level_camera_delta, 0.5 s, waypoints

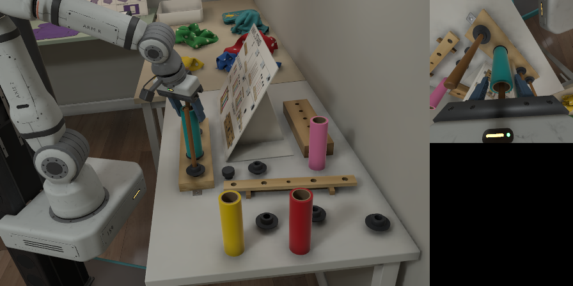R -106 461 898, 19 94 27, -82 0 57, 58. Camera 623, -5 53 85, 100 9 0

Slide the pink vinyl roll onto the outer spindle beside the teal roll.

R510392447496513503504
